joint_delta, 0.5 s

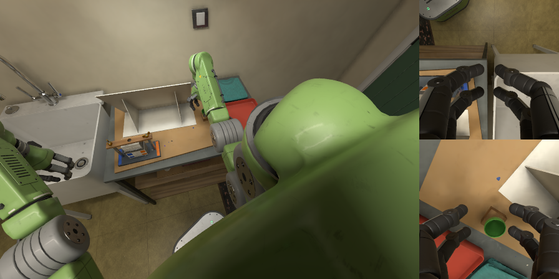R joints 26 6 72 32 129 139 90, 529 -404 141, 3 3 -100, 98 19 4, 55, tips 18 -36 146, 18 35 146, -18 36 147, -18 -36 147. L joints 0 12 78 29 105 165 -14, 571 197 224, 0 1 -100, 49 87 1, 13, tips 18 15 147, 18 -15 147, -18 -15 146, -18 14 147. Torso joints 707. Base. Camera 84 -48 740, 39 -37 -84, -68 -73 0

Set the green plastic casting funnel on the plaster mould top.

R532660312458560388509499t500500500i500500500m500499500r500500500 L500498504499499501499499i500501500m500500500r500500500 B500500500
